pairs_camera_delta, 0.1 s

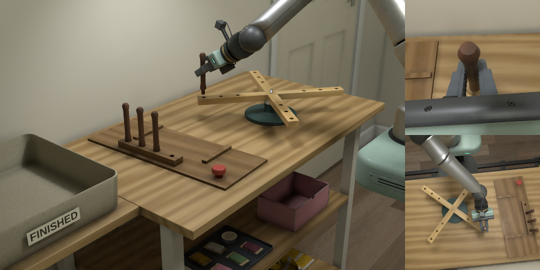R -4 -198 1705, -65 34 68, 59 -34 73, 15. Base. Camera 687, -2 -91 -41

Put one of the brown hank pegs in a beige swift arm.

position x=+2 y=+2 z=+5 grip=-15 | base forward=+0 left=+0 turn_left=+0.0
